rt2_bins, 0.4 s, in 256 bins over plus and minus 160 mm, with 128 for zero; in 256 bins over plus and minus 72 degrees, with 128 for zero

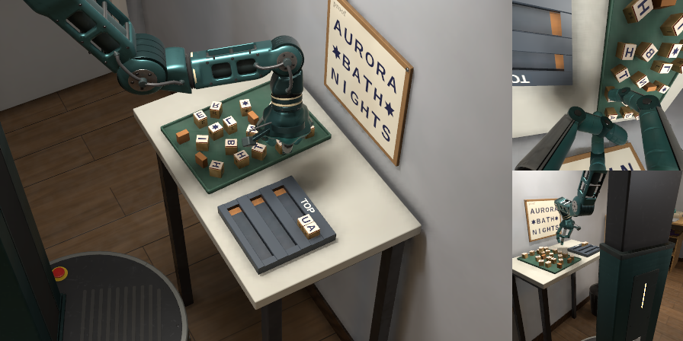R 519 18 75, 0 29 -96, 0 96 29, 40, tips 0 30 106, 24 14 152, -24 14 152. Base. Camera 391 -1190 1357, 4 67 -74, 100 -8 -2

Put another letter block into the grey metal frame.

0 127 133 130 128 128 126 186 128 128 128 128 128 128 128 128 128 128 128 128
